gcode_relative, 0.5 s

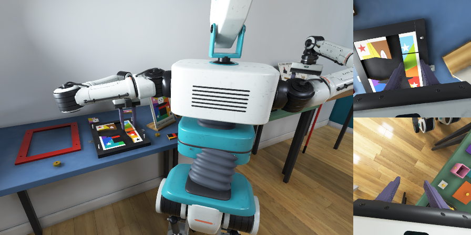R 450 -400 1029, 0 0 -100, 43 90 0, 74. L 194 453 850, 0 0 -100, 66 -75 0, 48. Base. Camera -632 0 1323, 89 20 -42, 24 -97 3

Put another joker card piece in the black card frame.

T2 G91 G1 X0.0 Y0.0 Z0.0 A0.0 B0.0 C0.0 S63.2
